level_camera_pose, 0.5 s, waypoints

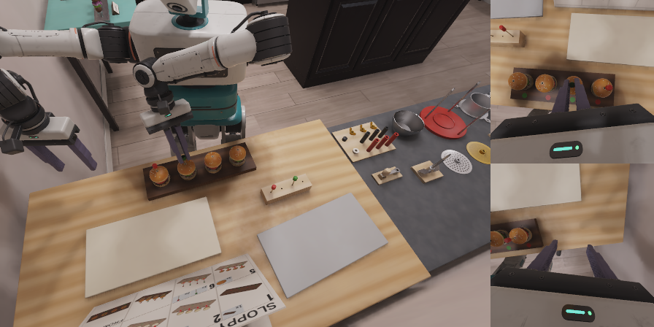R -434 568 346, 0 100 0, -100 0 -7, 74. L -160 615 415, 21 91 -34, -85 0 -53, 13. Base. Camera 736, 4 84 54, 100 -5 0
R392642336500600500400500493074 L460654354521591466415500447013 B500500500

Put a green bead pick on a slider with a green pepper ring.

L460654354521591466415500447033
